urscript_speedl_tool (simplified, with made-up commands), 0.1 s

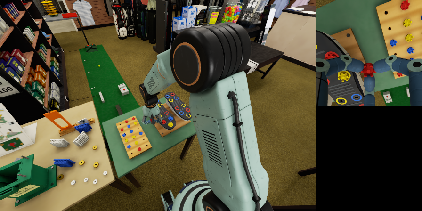R -40 609 404, 0 100 -1, -94 0 33, 19, tips 0 -19 132, 15 8 131, -14 9 131. Base. Camera 773, 0 76 66, 100 0 0

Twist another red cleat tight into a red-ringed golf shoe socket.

speedl(in_tool([-0.198, -0.145, -0.022, -0.02, 0.00, -0.89]), a=5)
rq_move(248)
set_thumb([0.000, 0.000, 0.000])
set_index([0.000, 0.000, 0.000])
set_middle([0.000, 0.000, 0.000])
set_base([0.000, 0.000, 0.00])
